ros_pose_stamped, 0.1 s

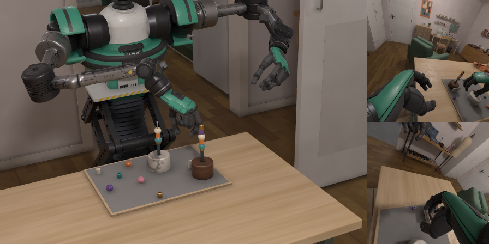R 545 5 115, 0 -1 -100, 63 78 -1, 29, tips 15 25 124, 24 68 125, 6 68 125, -10 40 66, -22 40 58. L 506 281 201, 6 -76 -64, -100 -9 1, 31, tips 15 -24 125, 24 -70 125, 6 -70 125, -10 -40 66, -21 -39 60. Base. Camera 2057 -626 884, -84 35 -41, 40 91 -4
right_pose: {position: {x: 0.5452, y: 0.0055, z: 0.1150}, orientation: {x: -0.335, y: -0.942, z: 0.004, w: 0.000}}
right_gripper: {position: 0.0286}
right_thumb: {thumb_x: 0.0148, thumb_y: 0.0247, thumb_z: 0.1243}
right_index: {index_x: 0.0239, index_y: 0.0684, index_z: 0.1251}
right_middle: {middle_x: 0.0060, middle_y: 0.0683, middle_z: 0.1255}
right_ring: {ring_x: -0.0097, ring_y: 0.0399, ring_z: 0.0657}
right_little: {little_x: -0.0219, little_y: 0.0400, little_z: 0.0580}
left_pose: {position: {x: 0.5056, y: 0.2809, z: 0.2007}, orientation: {x: 0.671, y: -0.610, z: 0.308, w: 0.288}}
left_gripper: {position: 0.0312}
left_thumb: {thumb_x: 0.0153, thumb_y: -0.0235, thumb_z: 0.1249}
left_index: {index_x: 0.0239, index_y: -0.0696, index_z: 0.1252}
left_middle: {middle_x: 0.0061, middle_y: -0.0699, middle_z: 0.1251}
left_ring: {ring_x: -0.0101, ring_y: -0.0400, ring_z: 0.0659}
left_little: {little_x: -0.0215, little_y: -0.0389, little_z: 0.0595}
base: {forward: 0.0000, left: 0.0000, turn_left: 0.000}

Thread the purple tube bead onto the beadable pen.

right_pose: {position: {x: 0.5532, y: 0.0387, z: 0.0764}, orientation: {x: -0.280, y: -0.960, z: 0.000, w: 0.001}}
right_gripper: {position: 0.0290}
right_thumb: {thumb_x: 0.0149, thumb_y: 0.0244, thumb_z: 0.1248}
right_index: {index_x: 0.0239, index_y: 0.0690, index_z: 0.1251}
right_middle: {middle_x: 0.0059, middle_y: 0.0688, middle_z: 0.1249}
right_ring: {ring_x: -0.0097, ring_y: 0.0399, ring_z: 0.0658}
right_little: {little_x: -0.0210, little_y: 0.0391, little_z: 0.0595}
left_pose: {position: {x: 0.5053, y: 0.2807, z: 0.2010}, orientation: {x: 0.670, y: -0.610, z: 0.309, w: 0.289}}
left_gripper: {position: 0.0310}
left_index: {index_x: 0.0239, index_y: -0.0689, index_z: 0.1252}
left_middle: {middle_x: 0.0061, middle_y: -0.0700, middle_z: 0.1250}
left_ring: {ring_x: -0.0102, ring_y: -0.0401, ring_z: 0.0659}
left_little: {little_x: -0.0206, little_y: -0.0389, little_z: 0.0600}
